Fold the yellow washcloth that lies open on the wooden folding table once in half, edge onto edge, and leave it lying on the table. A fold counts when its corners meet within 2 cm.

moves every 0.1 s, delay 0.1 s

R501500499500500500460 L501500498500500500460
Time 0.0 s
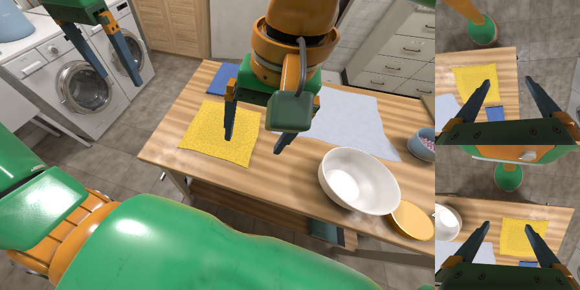C558 R519559285499600501405499532080e560511256 L450551321500600501405499532080e433511276

R502503501500504501460 L503509498501504500460
R503507504500511502461 L507523497502511499463
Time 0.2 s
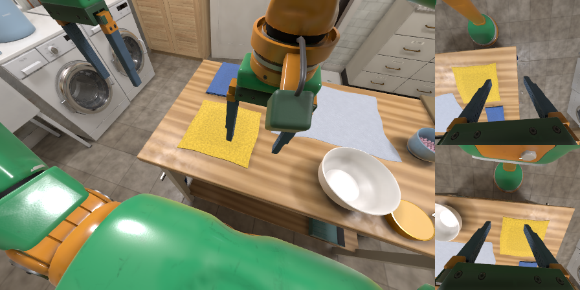C558 R519559285499600500406499534053e561511257 L450552321500600501406499534051e432511276

R504512508500519503500 L512538496502519498500
R505518511500525504500 L516549495503526497500
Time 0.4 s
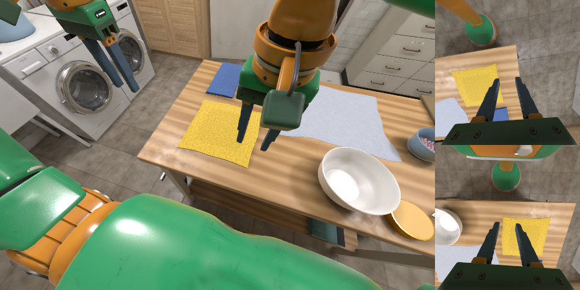C558 R520562287497600501411497546035e562512257 L452560320501600502411500546035e428515276

R506522512500529505500 L518552495504529496500
R506524512501530505500 L519549495504530496500
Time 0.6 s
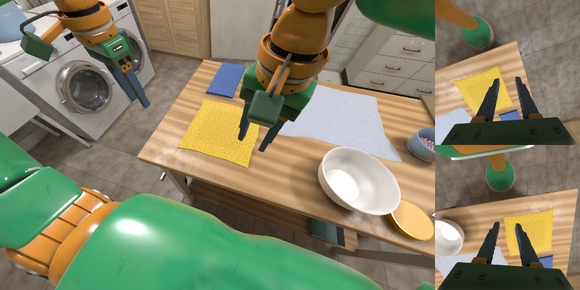C558 R521567290494600501423494563035e564514258 L456571320504600504422500563035e424520276

R505525511501530505500 L519543495504531496500
R505527510500530505500e507505501 L519538496504531496500
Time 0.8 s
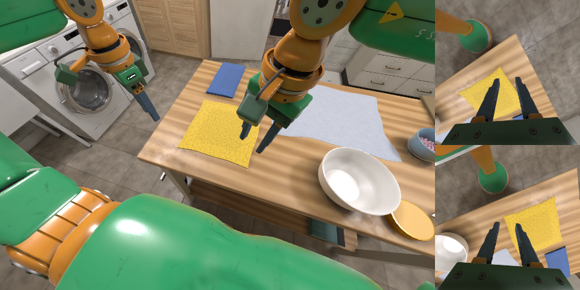C558 R522572293491599503438492578035e567515258 L459581319507600506438500579035e422524277

R505529509500530505500 L518534496504531496500
R504530508501530504500 L517531497504531496500
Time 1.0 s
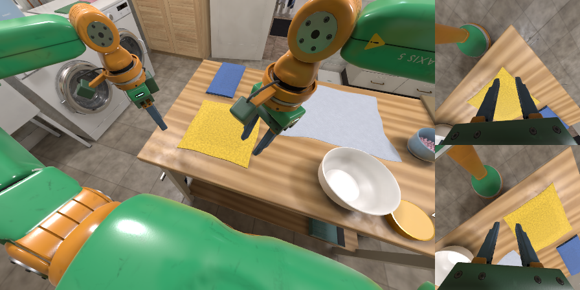C558 R523577295488599504452491587035e567515258 L462587319510599506452499588035e421526278

R504532508501530505500 L517527497505531496500
R504533507500530505500 L515524497505530496500
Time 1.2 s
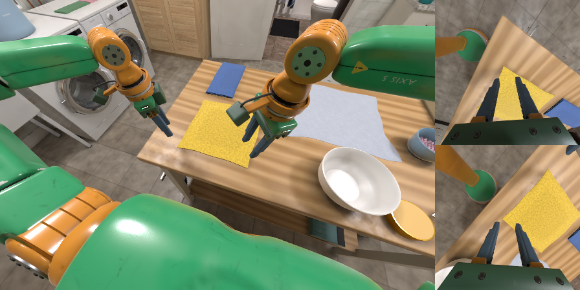C558 R524585297486599508478489597035e569517258 L467594318515599506479497598035e420530280

R504535506500530505500 L514521498504530497500
R503537505500530505500 L512519499504530497500
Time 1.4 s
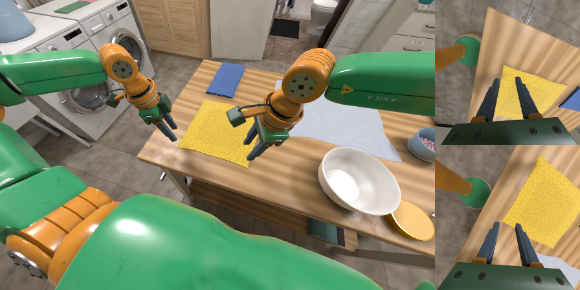C558 R524593299485598511500489599035e570519260 L470599318518598505501494600035e421531281

R502534503501527504500 L510516499504527497500
R502527502501521503500 L507511499503521497500
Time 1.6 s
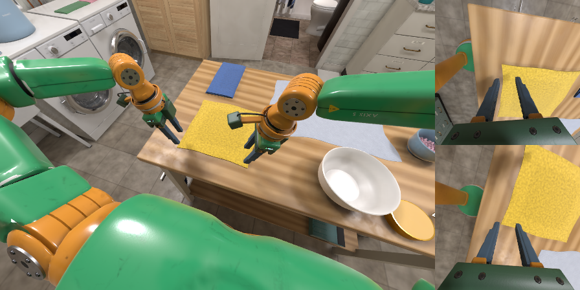C558 R524600300484598514520489597035e569521261 L472603318521598504521492597035e421533283

R502516500500514502500 L504506498502513498500
R501507499 L501502498501506499500
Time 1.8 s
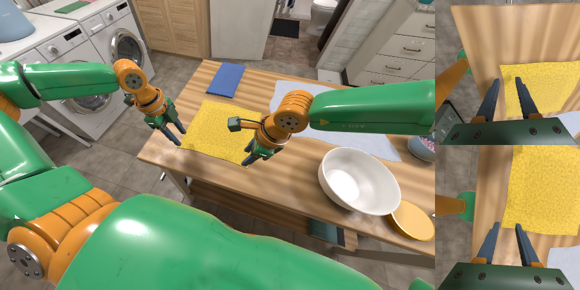C558 R525604300484597516531490595035e569521262 L473604318523597503531490595035e422533283

hold
hold
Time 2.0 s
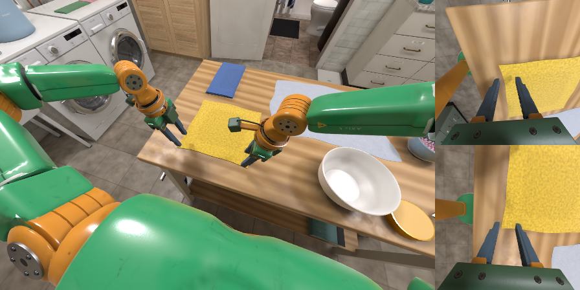C558 R525605300484597516532490594035e568521262 L472605318523597502533490594035e421534283

L501500499
hold
hold
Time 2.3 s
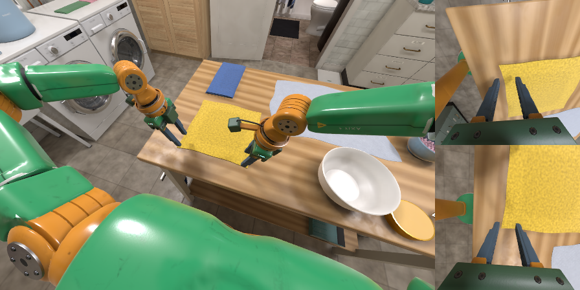C558 R525605300484597516532490594035e568521262 L473605318523597502532490594035e422534283

R501500498
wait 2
R501501498 L500501498
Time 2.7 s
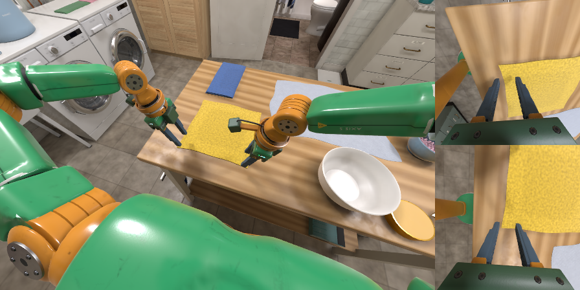C558 R525605300484597516532490594035e568521262 L473605318523597502532490594035e422534283

R501510498 L498510497
R500519498e495505506 L497518496
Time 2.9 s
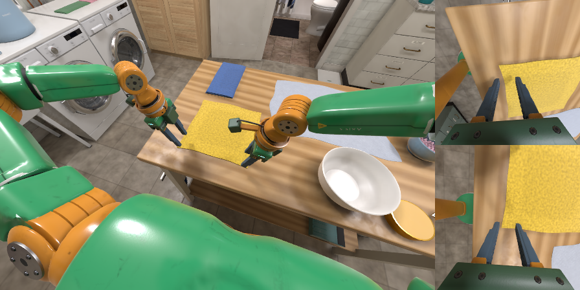C558 R525606300484597516532490594035e568522262 L472606318523597502532490594035e421534283

R499522498 L498521497
R499519498 L499518497
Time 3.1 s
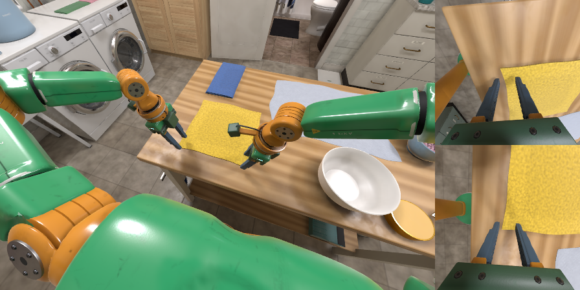C558 R525611300484597516532490594035e566523264 L472611317523597502532490594035e421536284

R500515498e501512506 L500514498
R501511498e504511504 L500510498
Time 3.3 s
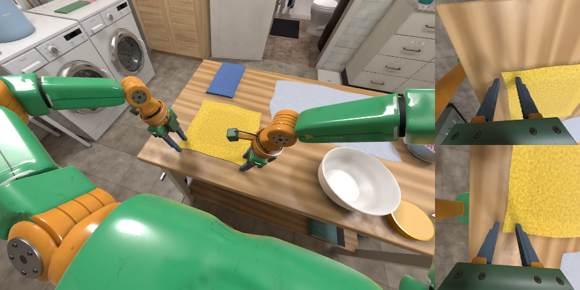C558 R524615300484597516532490594035e566525265 L472614317523597502532490594035e422536284

R501506499 L500506499
R501505499
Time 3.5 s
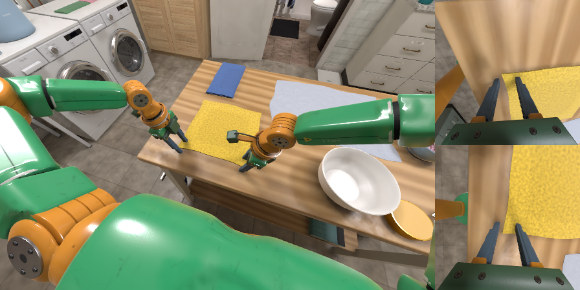C558 R524615300484597516532490594035e567527266 L471615317523597503532489594035e422537285

hold
hold
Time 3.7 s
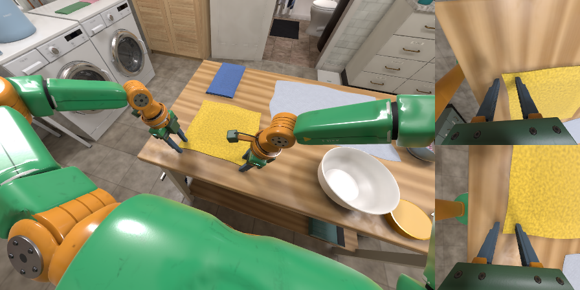C558 R524615300484597516532490594035e567527266 L471615318523597502532490594035e422537286

R501504499501500500465 L500503499500499500465
L500504498
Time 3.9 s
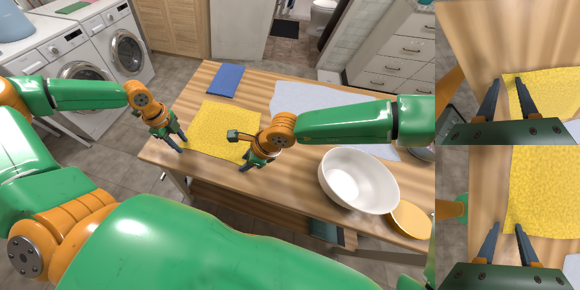C558 R524615300484597516532490594035e567527266 L471615318523597502532490594035e422537286

L501503502
R502504500 L501503502
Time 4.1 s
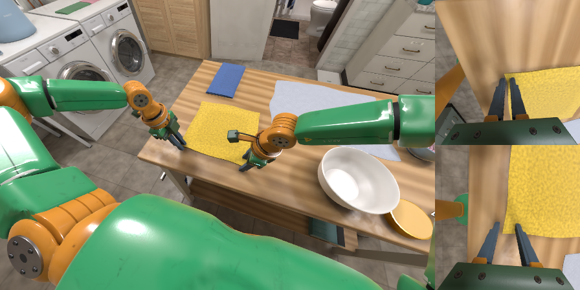C558 R524615301483597517532489594034e567527267 L471615318524597503532490594007e422537286

R502503500 L501503501
R502501501 L501501501
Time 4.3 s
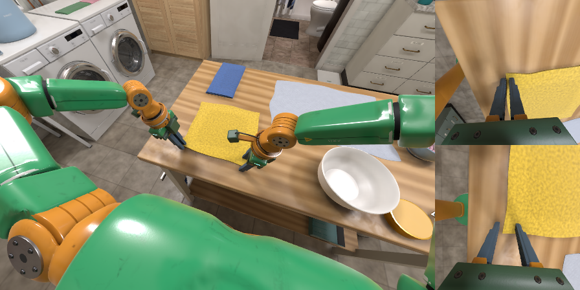C558 R525615301483597517532490594021e568527267 L472615318524597503532489594007e422537286

R502496503 L501496502500500501500
R502490504 L502490503
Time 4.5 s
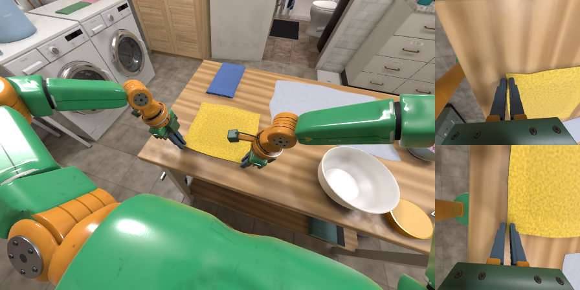C558 R525614301484597517532489594006e568526266 L472614318524597503532489594005e422536286

R502484503 L502483502
R502477500 L501476500501501500500
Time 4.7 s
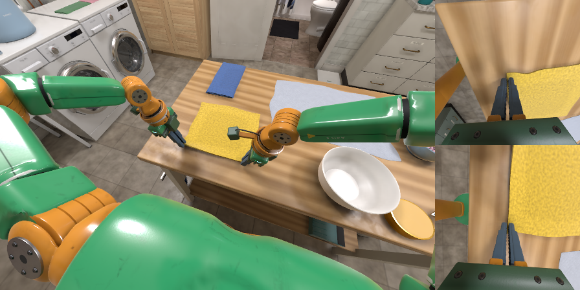C558 R525610301483597517532489594003e568525264 L472611318523597503531490594003e422535284

R502471496501500499500 L499469498502501500500
R502466495502500499500 L497465496502500500500
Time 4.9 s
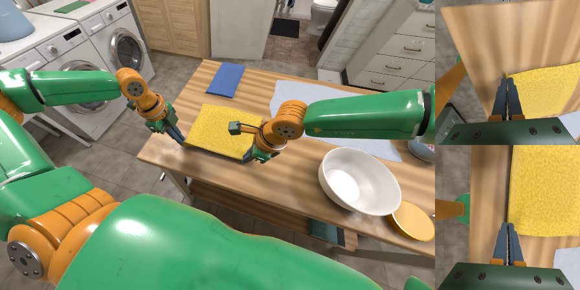C558 R525605300484597517532489594003e569522261 L471605318524597504532488594003e420534281

R501466495503500499500 L497466496502500500500
R502469496502500499500 L498469497502500499500
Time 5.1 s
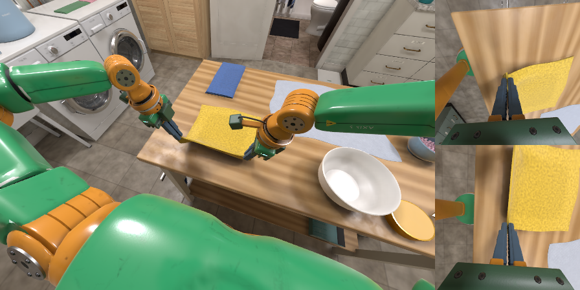C558 R525597300484597519532486594003e571519259 L471598318524597506532486594003e419534280

R502475497502500499500 L499474498502500500500
R502481497 L499480498
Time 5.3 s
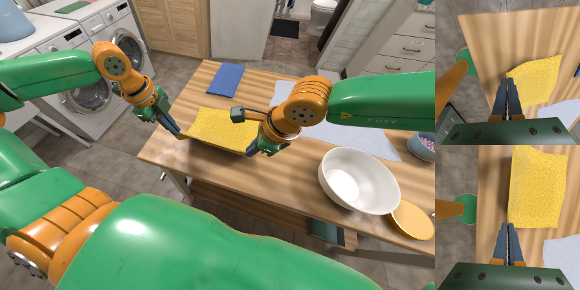C558 R525592300484597521532485593003e571517257 L471592317525597507531485594003e418533279

R501489497 L499489498
R501496498500500499500 L500496498
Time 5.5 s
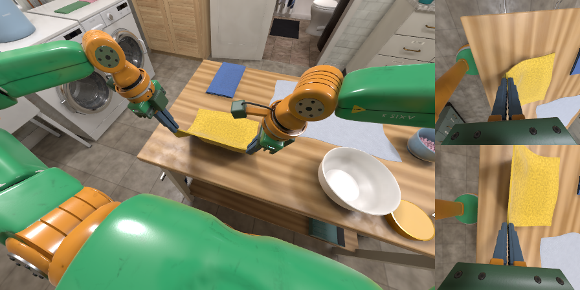C558 R525589299484596521532485593003e572516255 L470589317525597507531485594003e418532278

hold
hold
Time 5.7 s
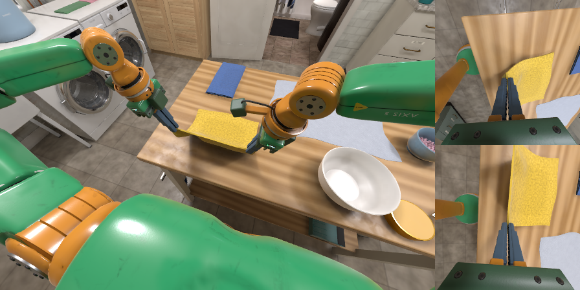C558 R525589299485597521532484593003e571515255 L471589317525597507531485594003e418532278

L500499499501500500500
hold
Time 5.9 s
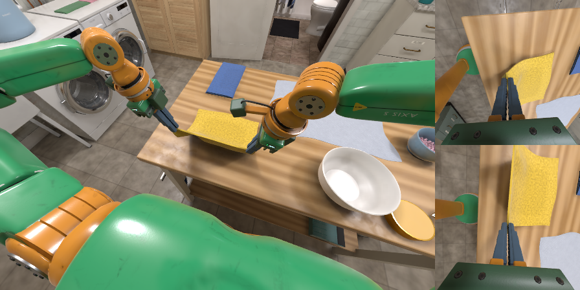C558 R525589299485597521532484593003e571515255 L471589317525597507531485594003e418532278

hold
R506500511501499499500 L504501511501500500500
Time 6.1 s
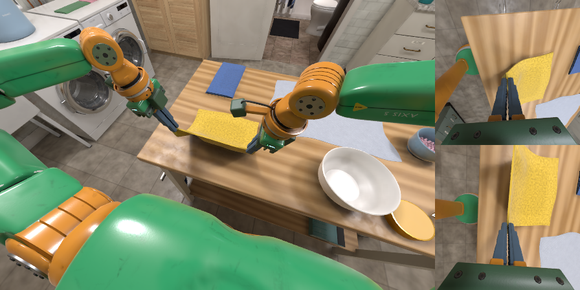C558 R525589299485597521532484593003e571515255 L471589317525597508531484594003e418532278

R511501525503499499500 L509501524502500499500
R514503535504499499500 L513502534504499499500
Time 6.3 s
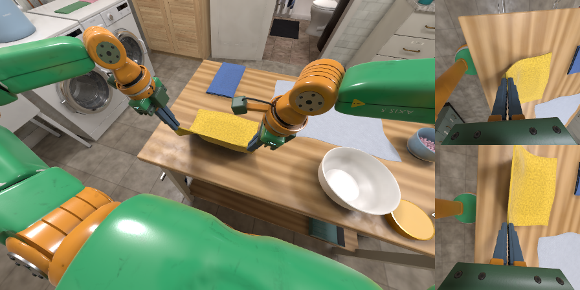C558 R526589303485596522531484594003e572516257 L472589320525596508531484594003e419531279

R515504539505498498500 L515504538505498499500
R515505539505498498500e492513514 L515506538506498499500
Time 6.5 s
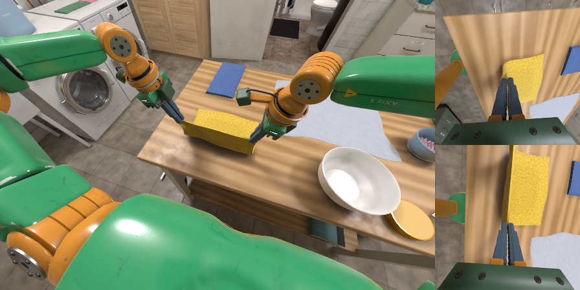C558 R530590312486596524530481593003e571521260 L475590329526596511530481593003e426528285

R515506539506499498500 L514507538506498499500
R515509539506499498500 L514509538506498499500
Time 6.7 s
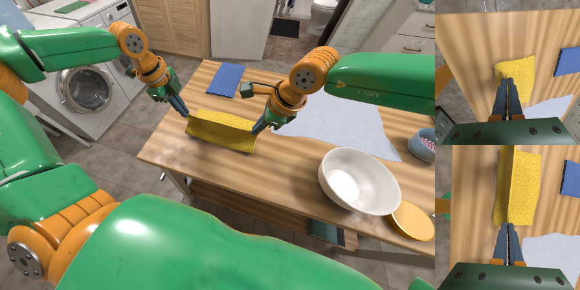C558 R533592320486595527529478593003e569523263 L478592337526595514529478593003e431527289

R514512538506499498500 L514512536505499498500
R512519532504499499500 L512519530504499499500
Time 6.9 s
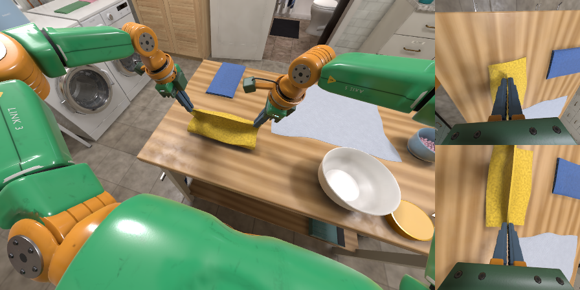C558 R536594328487595529528475593003e567528266 L481594345527595517528475593003e436529293

R508525522503499499500 L508525522503499499500
R504525507 L503524507
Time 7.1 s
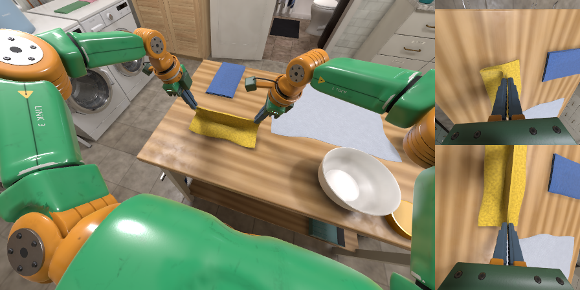C558 R538600333487594530528474593003e565533268 L483600350527594518528474593003e440532296

R500520495 L499520495
R499511492 L498511492
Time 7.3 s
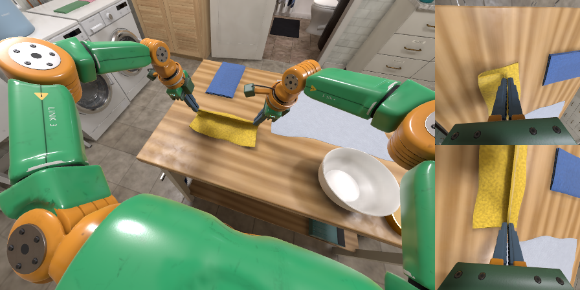C558 R537604333488594532527473592003e566535268 L483604349528594519527473592003e439533296

hold
hold
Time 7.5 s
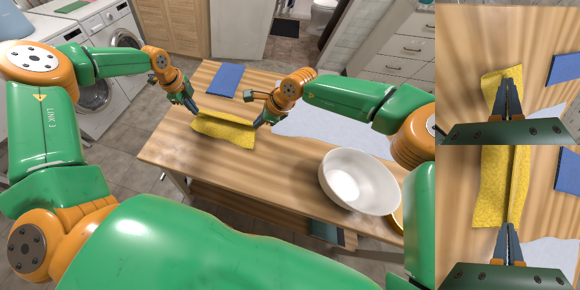C558 R537605333488594532527472592003e566535269 L483605349528594520527473592003e439534296

hold
hold
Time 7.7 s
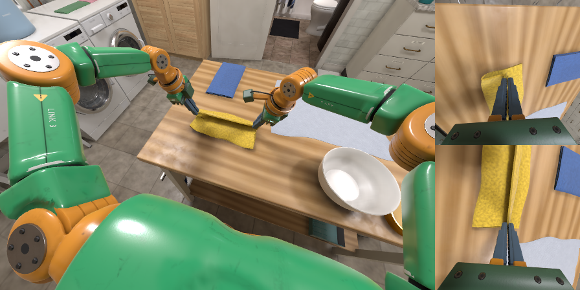C558 R537605333488594532527473592003e566535269 L483605349528594519527473592003e439534296

hold
L500499497
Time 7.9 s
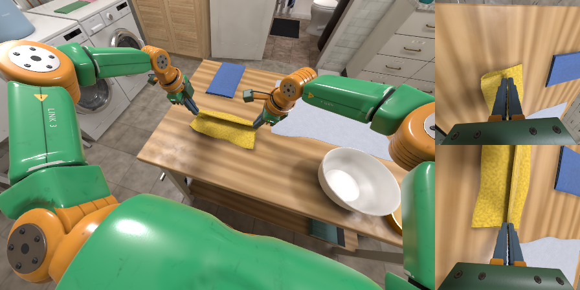C558 R537605333488594531527473592003e566535269 L483605349528594519527473592003e439534296

hold
hold
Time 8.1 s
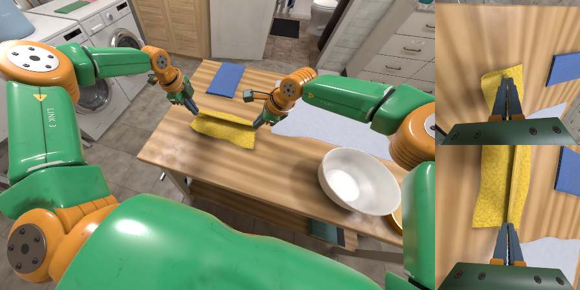C558 R537605333488594532527473592003e566535269 L483605349528594519527473592003e439534296

L501500498
hold
hold
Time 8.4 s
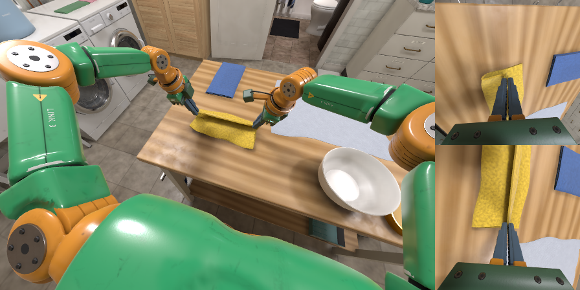C558 R537605333488594531527473592003e566535269 L483605349528594519527473592003e439534296

L499499494
L498499490
